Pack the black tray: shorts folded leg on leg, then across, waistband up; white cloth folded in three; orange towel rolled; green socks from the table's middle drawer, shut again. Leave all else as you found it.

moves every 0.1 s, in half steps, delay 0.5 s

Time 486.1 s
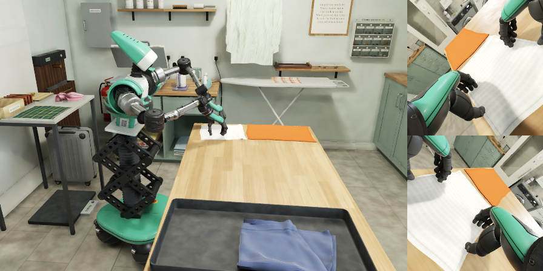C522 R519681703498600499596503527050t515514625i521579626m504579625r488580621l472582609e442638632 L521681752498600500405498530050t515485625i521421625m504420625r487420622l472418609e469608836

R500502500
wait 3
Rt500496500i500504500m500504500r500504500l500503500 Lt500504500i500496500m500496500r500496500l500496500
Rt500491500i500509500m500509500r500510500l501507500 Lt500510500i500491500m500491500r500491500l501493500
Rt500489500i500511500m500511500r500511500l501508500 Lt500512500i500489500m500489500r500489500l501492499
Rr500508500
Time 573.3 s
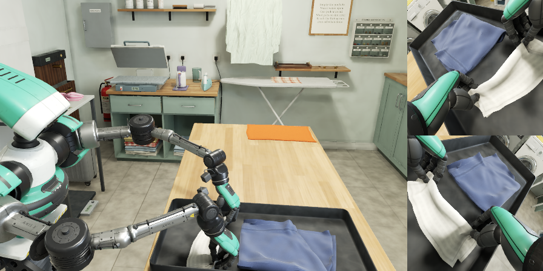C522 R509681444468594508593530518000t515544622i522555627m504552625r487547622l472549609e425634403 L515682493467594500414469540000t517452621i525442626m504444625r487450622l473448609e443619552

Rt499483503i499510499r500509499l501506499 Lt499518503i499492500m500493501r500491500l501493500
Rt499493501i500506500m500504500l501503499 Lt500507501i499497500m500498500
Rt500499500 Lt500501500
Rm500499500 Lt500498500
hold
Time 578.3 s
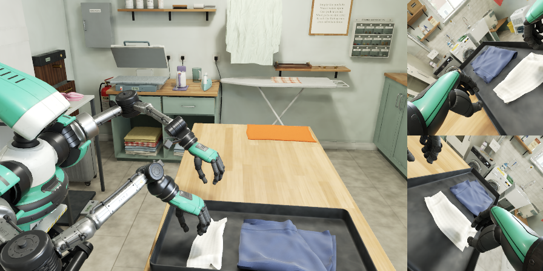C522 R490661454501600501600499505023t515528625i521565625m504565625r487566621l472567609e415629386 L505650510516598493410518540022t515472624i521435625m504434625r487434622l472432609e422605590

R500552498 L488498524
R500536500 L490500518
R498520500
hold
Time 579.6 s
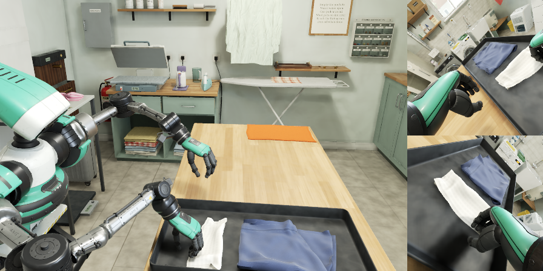C522 R486682458486599501599514495023t515528625i521565625m504565625r487566621l472567609e417635390 L500650520516598493410517540022t515472624i521434625m504434625r487434622l472432609e414608598

R500502500
R500506500
hold
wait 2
R500502500
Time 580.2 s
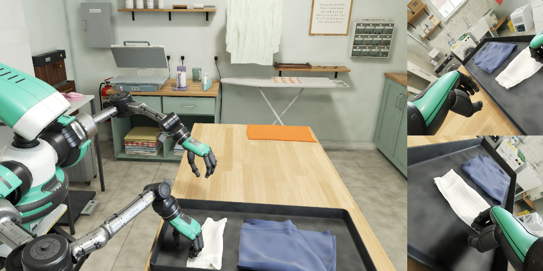C522 R486682458486599501599514495023t515528625i521565625m504565625r487566621l472567609e417636390 L500650520516598493410517540022t515472624i521434625m504434625r487434622l472432609e414608598

R500504500
R500504500i501500500
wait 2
R502504500i500501501m500501500
R504504500
R508502500i500502501
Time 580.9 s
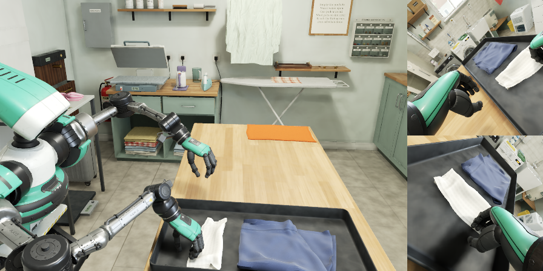C522 R486683458486599501599514495022t515528625i521565625m504565625r487566621l472567609e417636391 L499650520516598493410517540022t515472624i521434625m504434625r487434622l472432609e414608598

R510502498
R510502498i500504501
R510504498i500504501
R512502498i500505501
R512502498
R512502498i500506501
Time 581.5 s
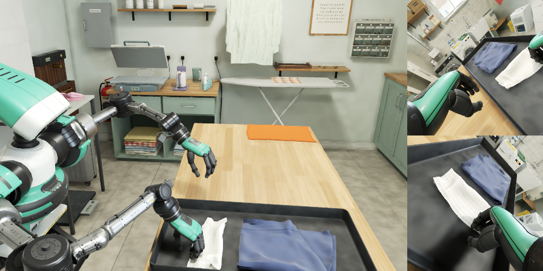C522 R487683458486599501599514495021t515528625i521563625m504565625r487566621l472567609e418636391 L499650520516598493410517540022t515472624i521434625m504434625r487434622l472432609e414608598

R510500500
R508500500
R506500500
hold
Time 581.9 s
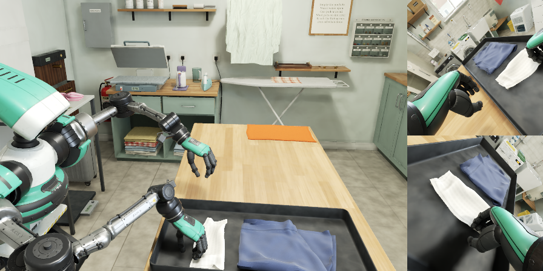C522 R490683458486599501599514495022t515528625i521564625m504565625r487566621l472567609e418636392 L499650520516598493410518540022t515472624i521434625m504434625r487434622l472432609e414608598

hold
hold
R498486498i500502500
R496468498i500501500
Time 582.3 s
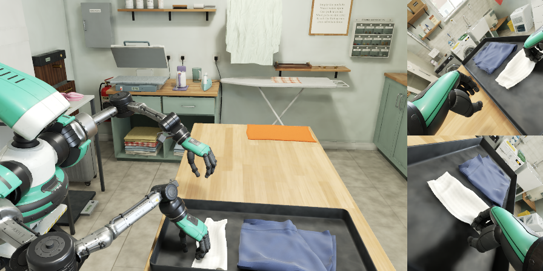C522 R491683458486599501599514495023t515528625i521566626m504566625r487566621l472567609e419636393 L499650520516598493410517540022t515472624i521434625m504434625r487434622l472432609e414608598

R496446500500498496500i500499500
R496438498500494492500i500497500
R496434490500490486500e488472476
R496436480502488484500 Le498490498
R498438468502486482500
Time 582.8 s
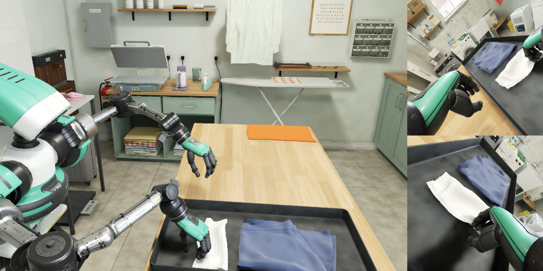C522 R492682458486599501599514495024t515528625i521568626m504566625r487566621l472567609e419636393 L499650520516598493410517540022t515472624i521434625m504434625r487434622l472432609e414608598

R499440458502486480500
R501444446502486480500
R503448442502486480500
R503460448500490484500
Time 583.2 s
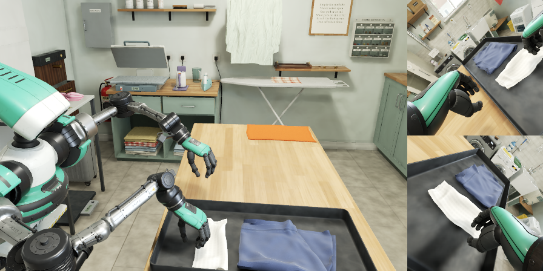C522 R491669456493600500600507499023t515528625i521566626m504566625r487566621l472567609e417630388 L500651520516598493410517540022t515472624i521434625m504434625r487434622l472432609e414607598

R501474462500492490500
R502486480500496494500
hold
R500500500
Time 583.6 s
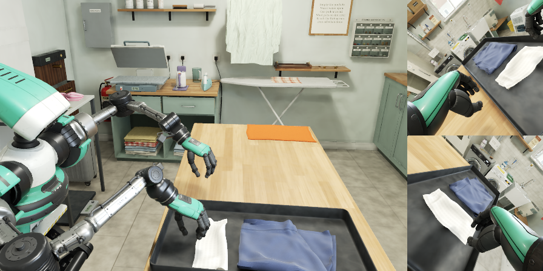C522 R492657447507600501599493509023t515528625i521565626m504566625r487566621l472567609e408628379 L499650520516598493410517540022t515472624i521434625m504434625r487434622l472432609e414607598

hold
hold
hold
hold
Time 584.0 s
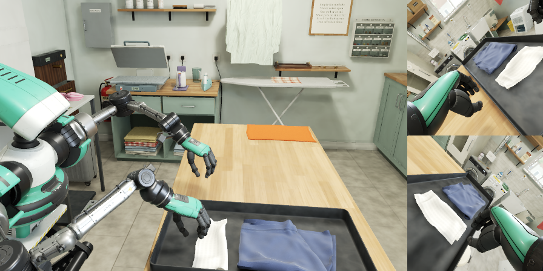C522 R492653440514599502598486514023t515528625i521565626m504566625r487566621l472567609e405628376 L499650520516598493410517540022t515472624i521434625m504434625r487434622l472432609e414607598

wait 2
R500500500 B500501500
B500503500
B500508500
B501512500
B501517500
R500500504 B501521500
L500500502 B501525500
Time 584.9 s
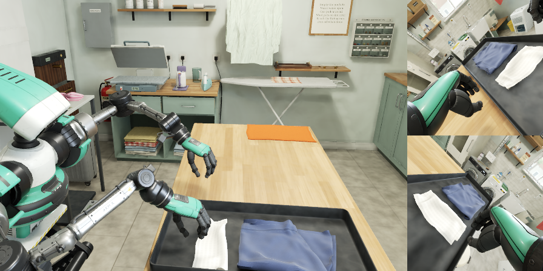C522 R492653440514599502598486514023t515528625i521565626m504566625r487566621l472567609e405628376 L500650520516598493410517540022t515472624i521434625m504434625r487434622l472432609e414607598

B502529499
B502533499
L500500502 B502537499
B502540500
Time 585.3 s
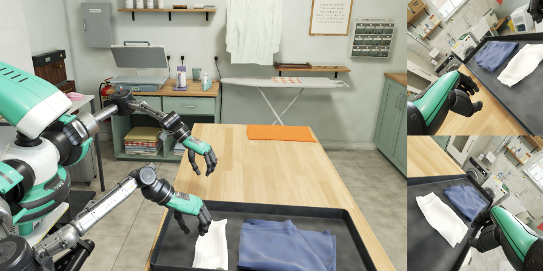C522 R493653446514599502598486514023t515528625i521565626m504566625r487566621l472567609e406628382 L500650526516598493410517540022t515472624i521434625m504434625r487434622l472432609e415607604

B502544500
B502548500
B503551500
B503554499
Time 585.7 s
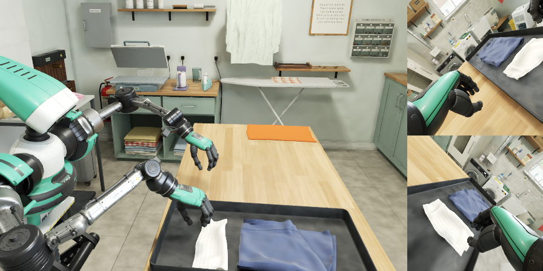C522 R495653457514599502598486514023t515528625i521565626m504566625r487566621l472567609e408628395 L502650537516598493410517540022t515472624i521434625m504434625r487434622l472432609e417607617

B503557499
B503560499
B504563500
B504565500
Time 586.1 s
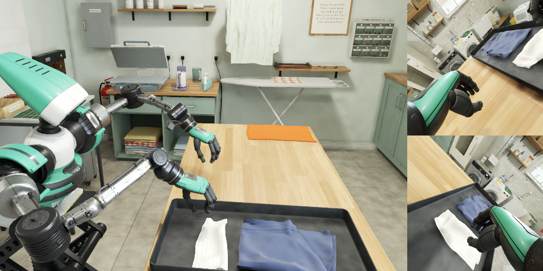C522 R498653475514599502598486514023t515528625i521565626m504566625r487566621l472567609e411628414 L505650555516598493410517540022t515472624i521434625m504434625r487434622l472432609e421607636

B504567499
B503568499
B503570499
B504572500
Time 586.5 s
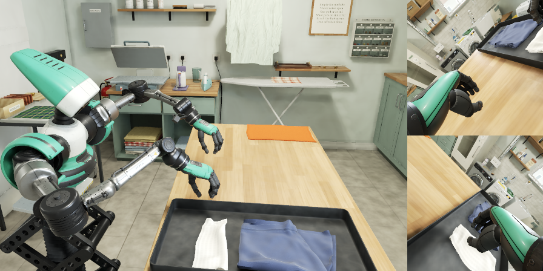C522 R502653498514599502598486513023t515528625i521565626m504566625r487566621l472567609e415628437 L509650578516598493410517540022t515472624i521434625m504434625r487434622l472432609e425607659

B504573499
B504574499
B504574499
B504575500
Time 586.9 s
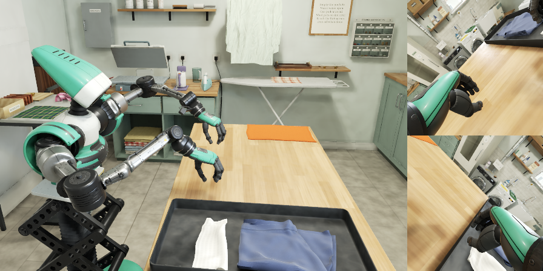C522 R507653525514599502598486513023t515528625i521565626m504566625r487566621l472567609e419628465 L514651605516598493410517540022t515472624i521434625m504434625r487434622l472432609e430607687

B504575499
B504575499
B504574499
B504573500
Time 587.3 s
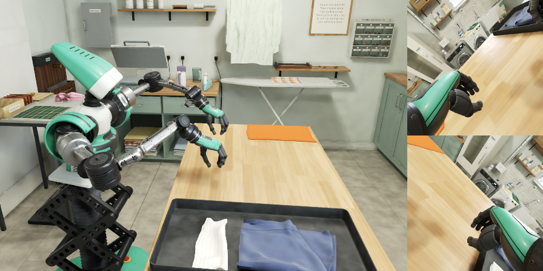C522 R512653554514599502598486513023t515528625i521565626m504566625r487566621l472567609e424628494 L519651634516598493410517541022t515472624i521434625m504434625r487434622l472432609e435607716

B504573499
B504572499
B504570499
B504568500
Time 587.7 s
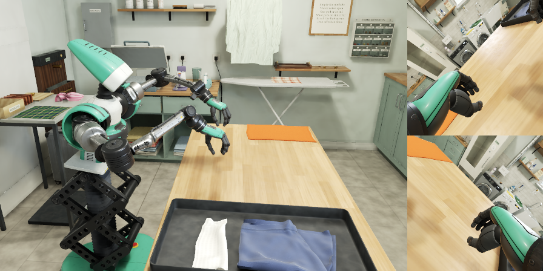C522 R517653584514599501598486513023t515528625i521565626m504566625r487566621l472567609e429628524 L525650664516598493410517541022t515472624i521434625m504434625r487434622l472432609e441607746

B503567500
B503565499
B503562499
B503559499
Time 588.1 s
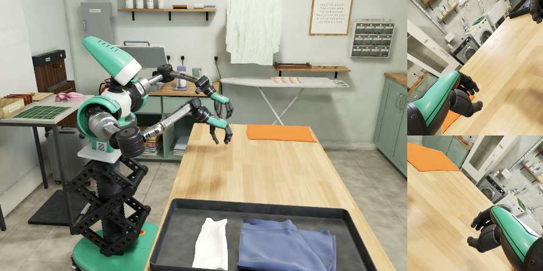C522 R522653613514599501598486513023t515528625i521565626m504566625r487566621l472567609e434628552 L530650693516598493410517541022t515472624i521434625m504434625r487434622l472432609e446607774

B503557500
B503554500
B503551500
B503547499
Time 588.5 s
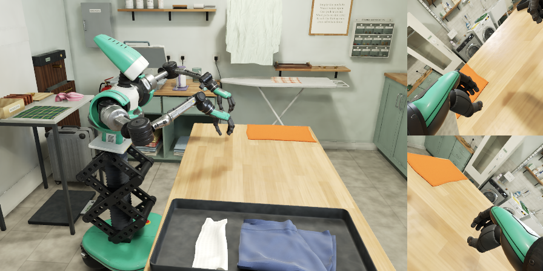C522 R526653636514599501598486513023t515528625i521565626m504566625r487566621l472567609e437628572 L534651716516598493410517541022t515472624i521434625m504434625r487434622l472432609e450607794

B502544499
B502540500
B502537500
B502533500
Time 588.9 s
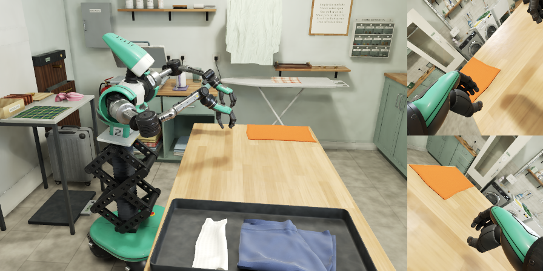C522 R531653661514599501598486512023t515528625i521565626m504566625r487566621l472567609e442628600 L539651741516598493411517541022t515472624i521434625m504434625r487434622l472432609e455607822

B501529499
B501524500
B501520500
B501516500
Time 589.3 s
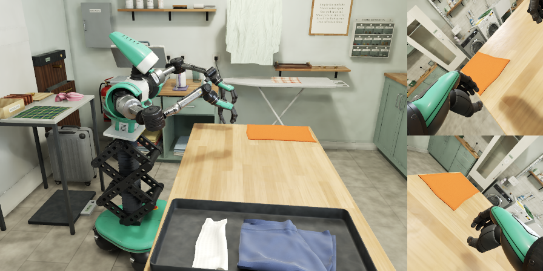C522 R534653679514599501598486512023t515528625i521565626m504566625r487566621l472567609e445628617 L542650758516598493411517541022t515472624i521434625m504434625r487434622l472432609e458607839

B501512499
B501508500
hold
hold
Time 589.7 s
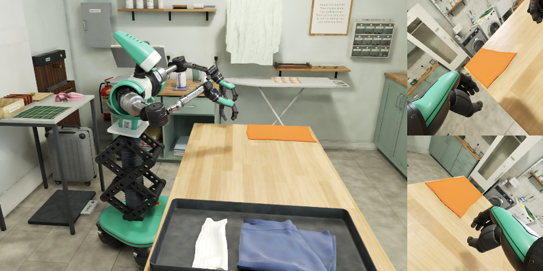C522 R536653689514599501598486512023t515528625i521565626m504566625r487566621l472567609e447628625 L544651768516598492411517541022t515472624i521434625m504434625r487434622l472432609e460607847

hold
hold
hold
hold
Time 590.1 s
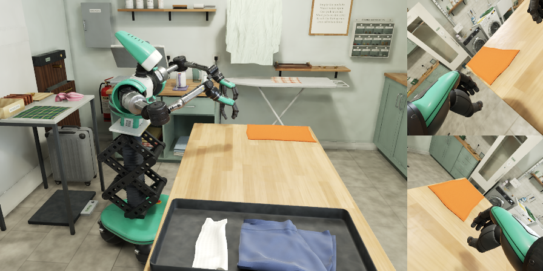C522 R537653694514599501598486512023t515528625i521565626m504566625r487566621l472567609e448628630 L545651773516598492411517541022t515472624i521434625m504434625r487434622l472432609e461607852

R516504504t500495500i500505500m500505500r500506500l500506500 L516506488t500506500i500494500m500494500r500494500l500494500
R536508507500498502500t500490500i500510500m500510500r500510500l500510500 L531512471500500502500t500510500i500490500m500490500r500490500l500490500
R556518512 L549522456502500504500
R567526516500498502500 L558532450502498504500
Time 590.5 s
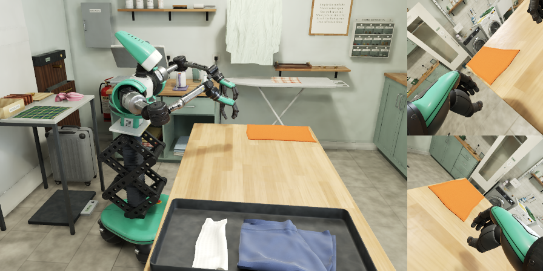C522 R537653693514599501598486512023t515528625i521565626m504566625r487566621l472567609e448628630 L545650773516598493411517541022t515472624i521434625m504434625r487434622l472432609e461607852

R569534518500498502500 L560540448502498504500
R565536516500496502500 L554544448e550506436
R558542514 L549546452502500502500e546506435
R552546514498498500500 L547548457502500502500
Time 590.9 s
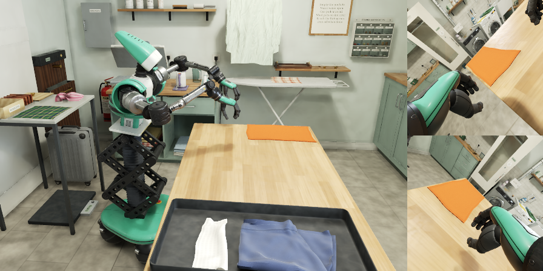C522 R541654695513599502598487513036t515521625i521572626m504573625r487573621l472575609e452629634 L549652770515599493410517541036t515479624i521427625m504427625r487427622l472425610e467606847

R548552515498498502500 L543554461502498504500
R546550515 L541558463
R540558513500498500500 L535562467500500502500
R534562513e515518534 L529564471500500500500
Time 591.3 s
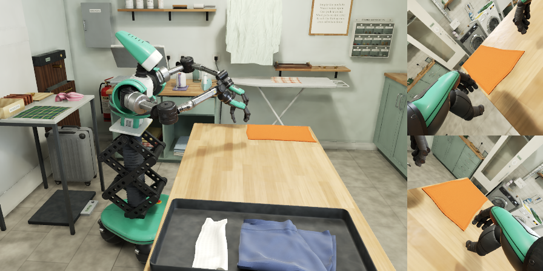C522 R555661698511599502598489515042t515518625i521575626m504576625r487575621l472577609e460631643 L561660760512599495410513541042t515482624i521425625m504425625r487424622l472422609e477606833

R526554509 L521554477
R516540506 L514540486
R506522504 L506520494
hold
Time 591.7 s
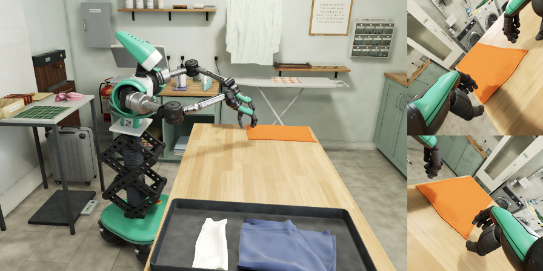C522 R565671701509600502598491516042t515518625i521575626m504576625r487576621l472577609e465635652 L569672752509600496409510541042t515482624i521425625m504425625r487424622l472422609e484612821

L500500500
hold
hold
R500502500 L500500500
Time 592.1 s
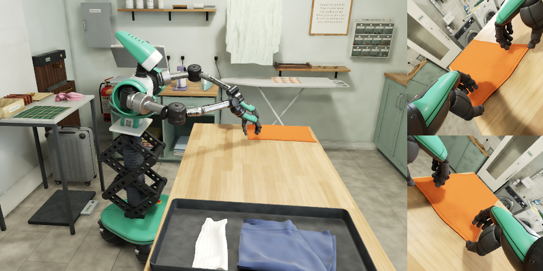C522 R569681703509600502598491517042t515518625i521575626m504576625r487576621l472577609e467637656 L573681748508600496409509541042t515482624i521425625m504425625r487424622l472422609e487617816

R500504500 L498502500
R500506500 L498506500
R500508500 L500508500
R498510500 L500510500
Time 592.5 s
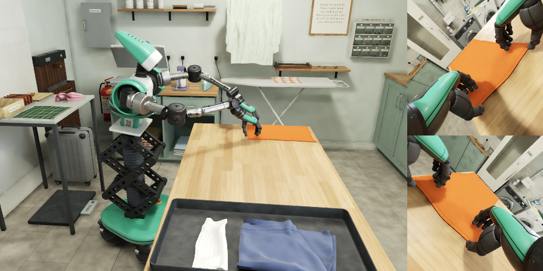C522 R569682703509600502598490517042t515518625i521575626m504576625r487576621l472577609e467638656 L574682748509600496409510541042t515482624i521425625m504425625r487424622l472422609e487617816

R498510500 L500508500
R500508500 L498508500e502498496
R500504500 Le502498496
hold
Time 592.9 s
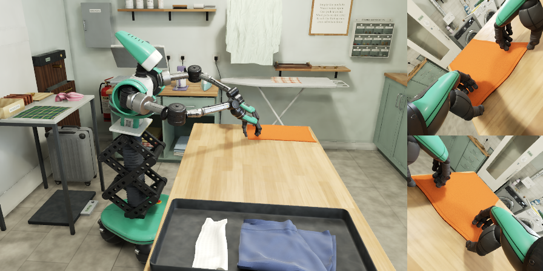C522 R570683703509600502598490517042t515518625i521575626m504576625r487576621l472577609e467638656 L574683748509600496409510541042t515482624i521425625m504425625r487424622l472422609e487618816

hold
hold
R508498498500498504500 L508500500502500504500t501502500
R512490498498498506500 L514494498502502506500
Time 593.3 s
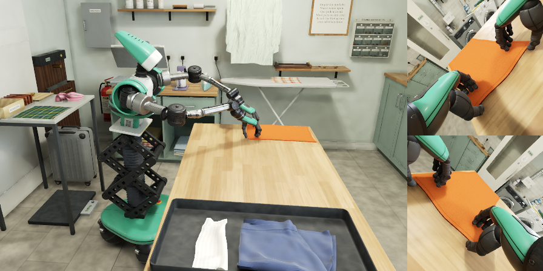C522 R569684703510600502598490517042t515518625i521575626m504576625r487576621l472577609e467639657 L574684748509600496409510541042t515481624i521425625m504425625r487424622l472422609e487618815

R516484498498498506500 L518486495502502506500
R514482500498498506500 L514482498502502506500
R508484500 L506486498502502504500t500499500
hold
hold
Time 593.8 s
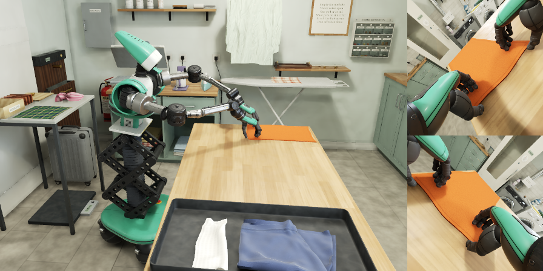C522 R570684703508600502598492518042t515518625i521575626m504576625r487576621l472577609e468638658 L574684748507600497409508541042t515482624i521425625m504425625r487424622l472422609e487618813

hold
Rt500499500i500502500m500501500r500502500l500502500 Lt499504500i500497500m500497500r500497500l500497500
R500500500t500493500i500507500m500507500r500508500l500508500 Lt499509500i500491500m500491500r500491500l500491500
R500500500t500487500i500512500m500512500r500513500l500513500 Lt500514500i500487500m500487500r500487500l501489500
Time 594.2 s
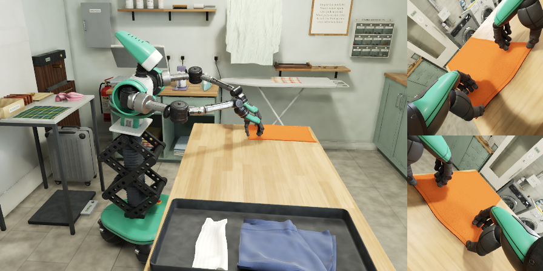C522 R572681702504600501598496519042t515518625i521575626m504576625r487576621l472577609e470636662 L576682747504600498409504542042t515482624i521425625m504425625r487424622l472422609e488619811

Rt500488500i500511500m500512500r500512500l500511499
Lt500506500
L500500500l500498499
Lr500499500
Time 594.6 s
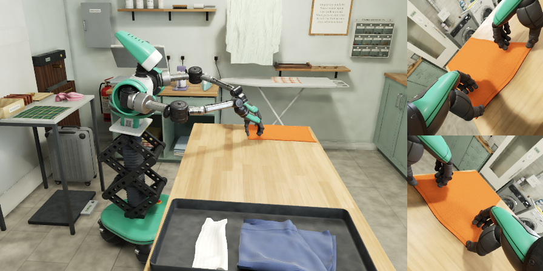C522 R572682702504600501598496519046t515516625i521578626m504578625r487578621l472580609e470636662 L576682747504600498410504542049t515485624i521421625m504421625r487421622l472418610e488619811

hold
Ll500501501
R500500500
R502500500 L502500500l500501500
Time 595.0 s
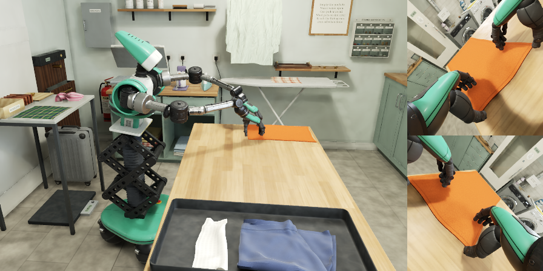C522 R572682702504600501598496519069t515505625i521589626m504589625r487590621l472591608e470636662 L577682747504600498410504542069t515496624i521411625m504411625r487411622l473410609e488619811

Ll500499500
R502500500 L502500500l500498499
L502498500
R502498500
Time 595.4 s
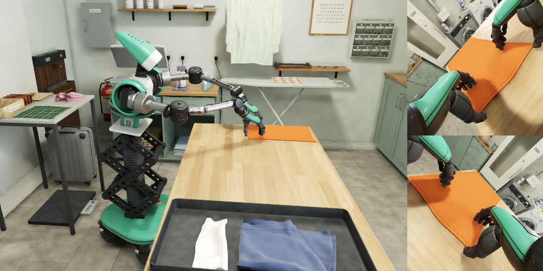C522 R572682702504600501598496519070t515504625i521589626m504589625r487590621l472591608e470636662 L577682747504600498410504542069t515496624i521411625m504411625r487410622l473410609e488619811

L502500500
hold
R500500500
hold
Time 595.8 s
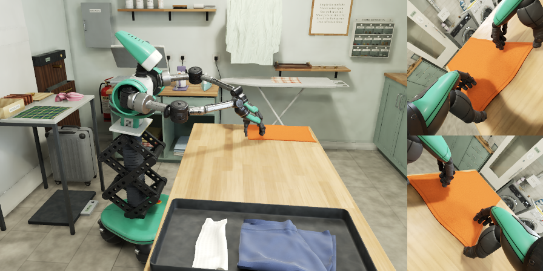C522 R573682702504600501598496519070t515504625i521589626m504589625r487590621l472591608e470636663 L577682747504600498410504542069t515496624i521411625m504411625r487410622l473409608e488619810

hold
R498502500 L498500500
R500504500 L498504500
R500508500 L500508500
R500510500 L500510500
R498510500 L500510500
